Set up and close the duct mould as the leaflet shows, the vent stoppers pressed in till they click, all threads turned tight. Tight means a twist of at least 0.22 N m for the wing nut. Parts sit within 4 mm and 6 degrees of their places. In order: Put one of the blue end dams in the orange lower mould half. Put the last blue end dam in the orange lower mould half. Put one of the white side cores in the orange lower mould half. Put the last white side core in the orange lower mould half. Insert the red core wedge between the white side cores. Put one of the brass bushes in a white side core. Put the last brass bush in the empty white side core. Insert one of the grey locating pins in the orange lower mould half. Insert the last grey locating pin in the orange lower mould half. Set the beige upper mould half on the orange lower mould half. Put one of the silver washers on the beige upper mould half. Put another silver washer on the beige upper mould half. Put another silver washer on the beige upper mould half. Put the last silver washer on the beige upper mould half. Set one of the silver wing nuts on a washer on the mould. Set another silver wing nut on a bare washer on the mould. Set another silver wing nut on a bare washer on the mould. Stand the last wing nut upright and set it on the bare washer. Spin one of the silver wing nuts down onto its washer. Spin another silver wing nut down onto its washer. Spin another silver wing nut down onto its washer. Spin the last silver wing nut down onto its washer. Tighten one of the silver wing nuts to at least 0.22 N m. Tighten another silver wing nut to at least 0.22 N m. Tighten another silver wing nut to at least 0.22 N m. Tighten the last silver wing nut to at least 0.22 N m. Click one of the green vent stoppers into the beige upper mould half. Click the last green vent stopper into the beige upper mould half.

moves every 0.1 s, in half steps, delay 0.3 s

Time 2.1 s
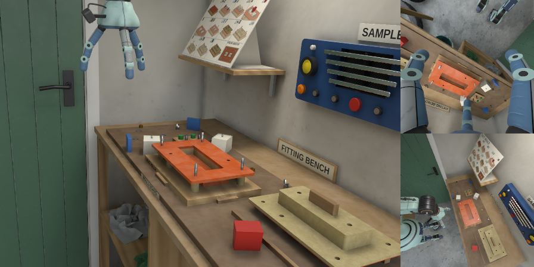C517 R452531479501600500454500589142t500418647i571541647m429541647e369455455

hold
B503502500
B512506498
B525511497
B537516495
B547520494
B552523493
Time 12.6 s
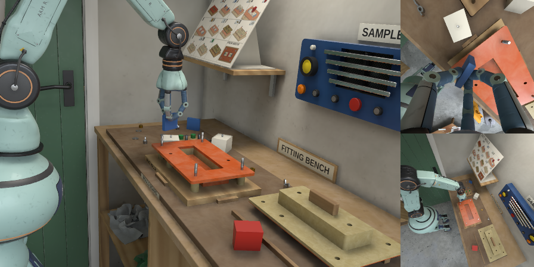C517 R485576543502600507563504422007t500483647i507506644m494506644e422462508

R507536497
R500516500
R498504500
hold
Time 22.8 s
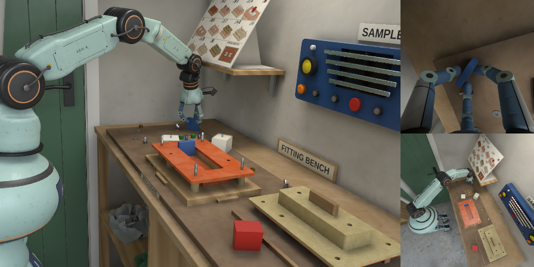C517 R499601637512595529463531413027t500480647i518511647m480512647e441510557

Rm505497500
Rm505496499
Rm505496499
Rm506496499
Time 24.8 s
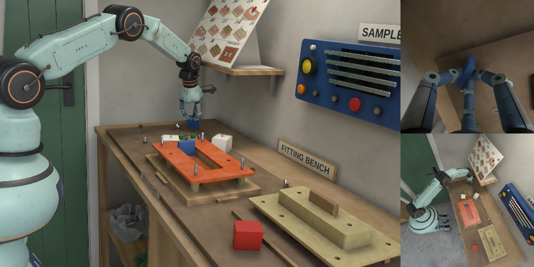C517 R497597637512595529463531413008t500484646i507507643m495508644e439506556

R439428438496494499500
R455436414496490499500
R486460397494486499500
R512478384492482499500
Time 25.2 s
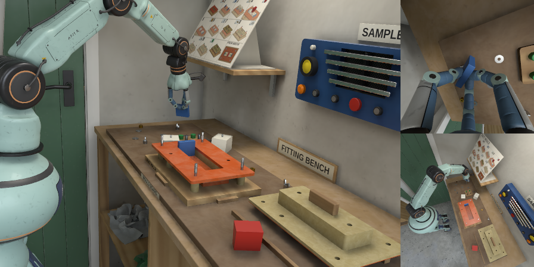C517 R482581625512595528465531411008t500484646i507507643m495507644e430485546

R529490383492480499500
R535494384492480499500
R535496380490480498500
R533498382490480496500m514484487
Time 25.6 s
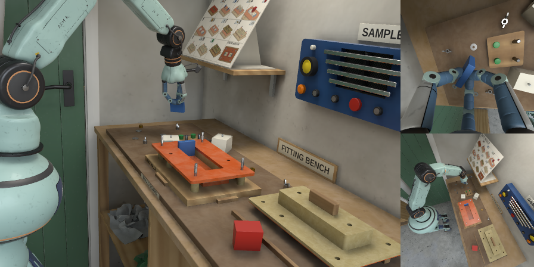C517 R484577604511596526476528407008t500484646i507507643m495507644e427473532

R533498384492480497500
R533496384492480499500
R535496384492480499500
R535496382492480499500
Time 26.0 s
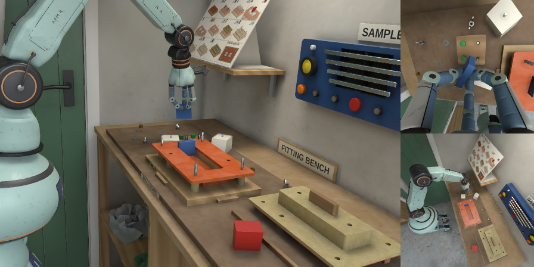C517 R491576578509597522491523403008t500484646i507507643m495507644e427468520

R533496384492480499500
R531498383492480499500m513483488
R533496384492480497500
R535496384492480499500
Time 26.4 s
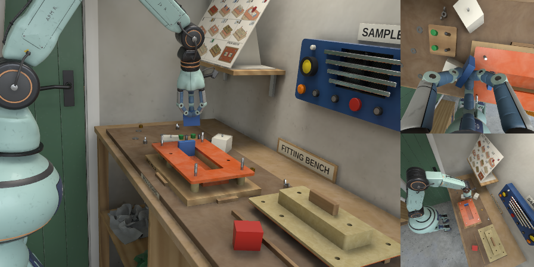C517 R498575552507598519506518402008t500484646i507507643m495507644e428466511

R535496384492480499500
R535496384492480499500
R532496386492480499500
R532500388494480499500
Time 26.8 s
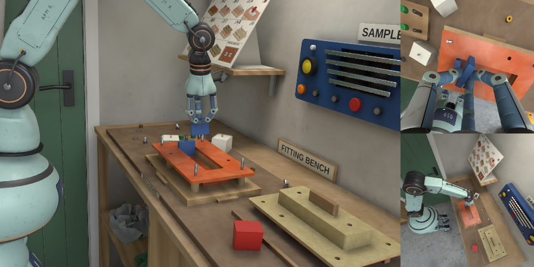C517 R505574526506599515521513403007t500484646i507507643m495507644e430465503

R528518397494482499500
R524534415494486499500
R514544452496492499500
R505542483498496500500
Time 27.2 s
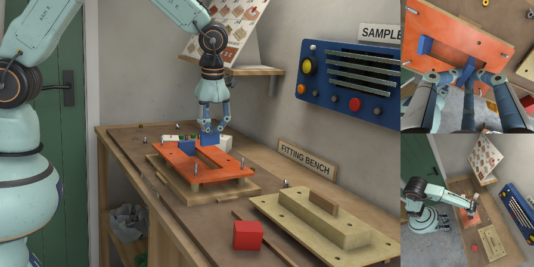C517 R512575502505599512535509407007t500484646i507507643m495507644e435468496

R500526498
Rm513482488
hold
hold
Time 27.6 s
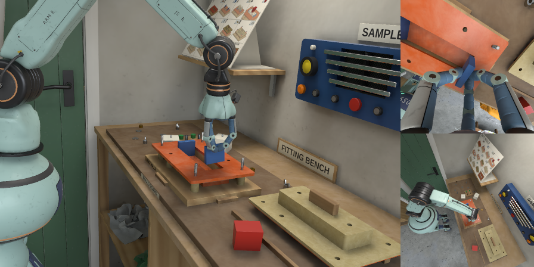C517 R514583495504599510539508408007t500484646i507507643m495507644e440471494

R500508500498498502500
R502514500498496502500
R502514500
R500510500
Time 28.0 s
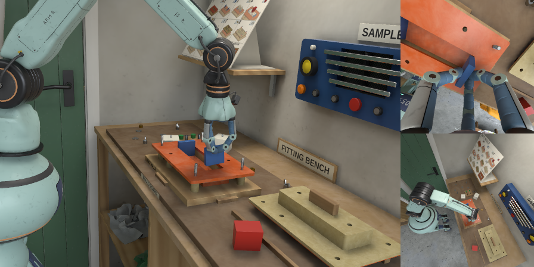C517 R514584495504599510540507409007t500483646i506507643m495507644e441472494

R496506499
R494504499
R498506500497500504500m512481487
R502508500497500508500
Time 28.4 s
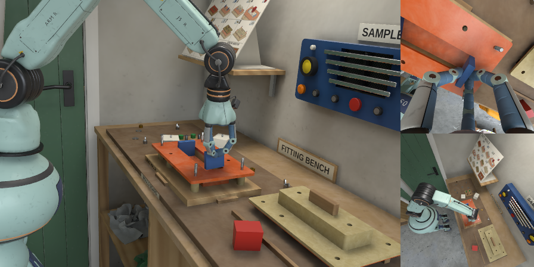C517 R514586495503600509541507409007t500483646i506507643m495507644e442472494

R506510503496500510500
R508510503494500511500t500519490m517486486
R506506503
R504502503497500504500
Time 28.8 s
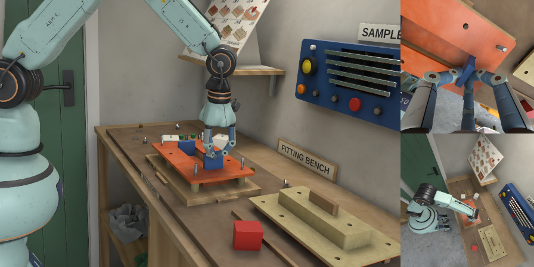C517 R514588495499600507541507409007t500483646i506507643m495507644e444474494

R500500500
hold
hold
R500512500
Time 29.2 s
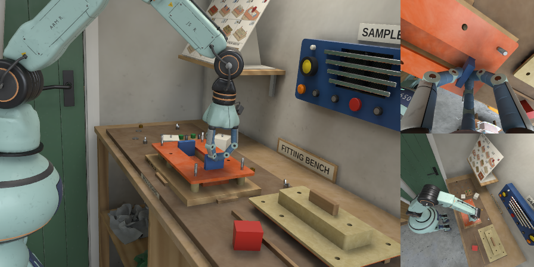C517 R514589496495600505540506409007t500483646i506507643m495507644e447477495

R500524500
R500526500
R500520500t500514493i489491492m512489490
Rt500505498i496497498m504496497
Rt500499500i501501500m499501500
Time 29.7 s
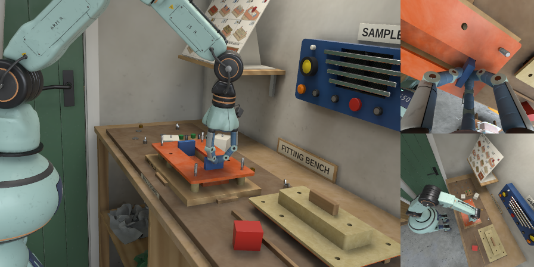C517 R514592496495600505540507409007t500483646i506507643m495507644e448478495

Rt500497500i503502500m497502500
Rt500495500i504502500m496502500
Rt500494500i508502502m490503501
Rt500496500i509502503m489503502
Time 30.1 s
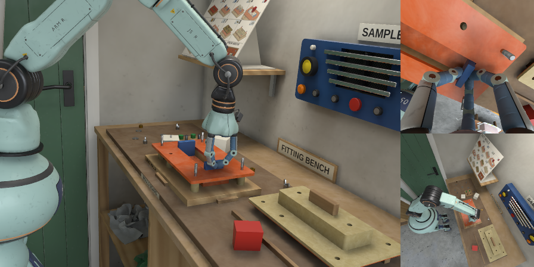C517 R514594496495600505540507409011t500482646i508508643m494509644e449479495

Rt500499500i508502503m491502502
Rm494501501
Ri503501501
hold
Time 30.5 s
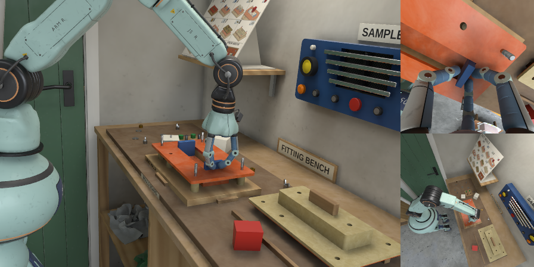C517 R514594496495600505540507409025t500476646i516510645m485511646e449479495

hold
R500480500500498500500t500488500i511506500m489506500
R501458506502494498500t500476500i522512500m479512500
R501450531505474497500t500476500i522512500m478512500
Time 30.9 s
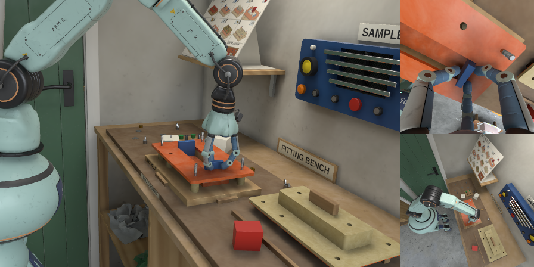C517 R514594496495600505540507409030t500477646i519512646m480512646e449479495

R503456559507452493500
R504472576507438491500
R505486584510430489500
R505494586510430489500
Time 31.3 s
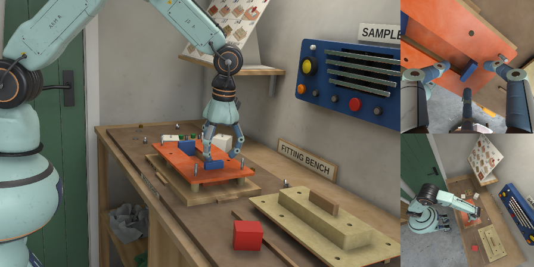C517 R515585502497600507557508418078t500452647i540523647m459524647e444475497

R505494586508430487500
R507494586508430485500
R507496586507430483500
R505496586507430483500
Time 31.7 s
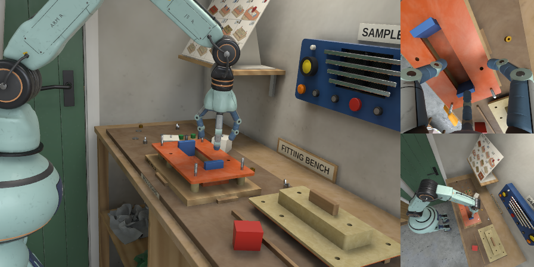C517 R516582521500599512591505459083t500450646i543525647m457525646e443474503

R505494586507430483500
R505494586505430483500
R505496586503430480500
R505494586503430478500
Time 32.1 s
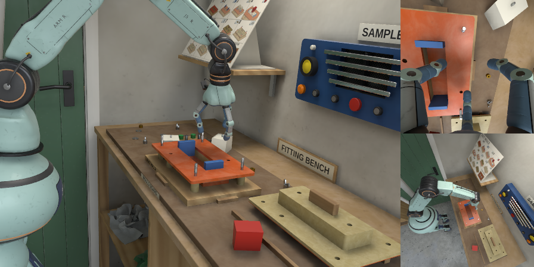C517 R517581540505598518599493510083t500450646i543525647m457525646e442475509

R507494586503430478500
R507496586501430478500
R509500584501434478500
R516522577501442480500
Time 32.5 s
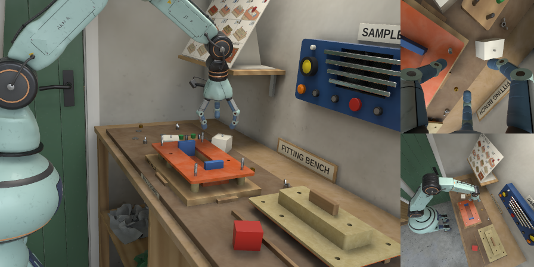C517 R519580559509597523578479559083t500450646i543525647m457525646e443477516

R526550565501456484500
R528556543502476490500
R521544520501492496500
R511524506
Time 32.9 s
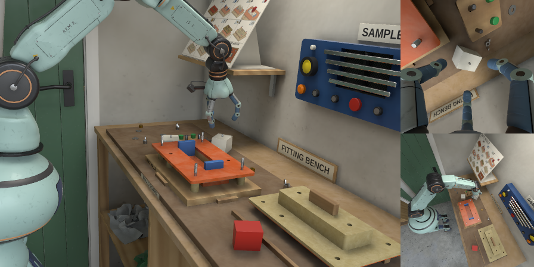C517 R522585575512595527543470585083t500450646i543525647m457525646e447484523

hold
hold
hold
R500512500
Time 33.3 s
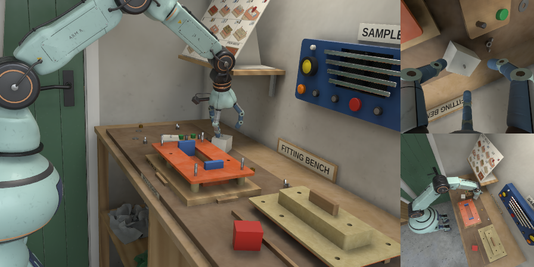C517 R525591578513595528539469587083t500450646i543525647m457525646e450489526

R500526500
R500540502500498500500
R500544502
R500536500
R498526500
